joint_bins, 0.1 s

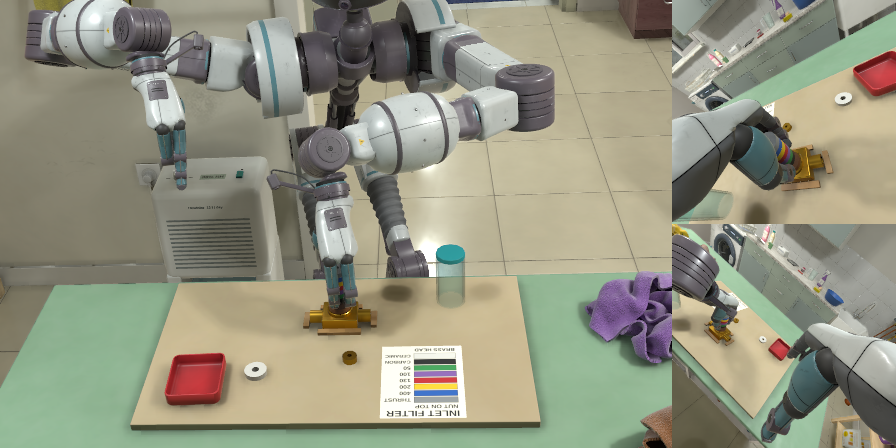R joints 43 107 19 118 98 -73 34, 603 -437 291, 0 0 -100, 100 0 0, 83, tips 21 -14 152, 22 126 154, 8 54 93. L joints 134 9 -90 88 61 -86 82, 805 -193 87, 0 0 -100, -100 -3 0, 30, tips 22 -33 153, 33 -82 155, 9 -84 154. Torso joints 277. Camera 2145 -396 1103, -83 13 -54, 20 98 -8

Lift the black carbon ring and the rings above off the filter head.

128 128 128 128 128 128 128 178 128 128 128 128 128 128 128 128 128 133 128 129 127 133 127 126 31 128 126 128 128 128 128 128 128 128 127
